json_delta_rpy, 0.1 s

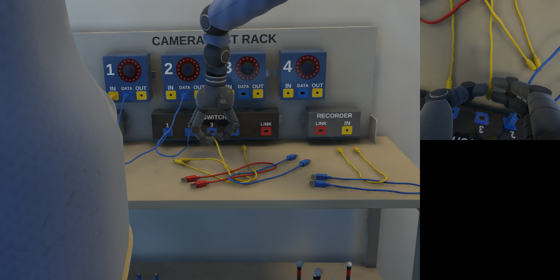R 898 -371 848, 11 5 -99, -14 99 4, 3, tips 0 -14 158, 15 11 160, -15 12 160. Camera -500 -284 1294, 95 -5 -30, -6 -100 -3

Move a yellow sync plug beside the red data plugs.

{"arm": {"position": {"x": 3.7, "y": -0.6, "z": -9.4}, "grip": 0.00}}
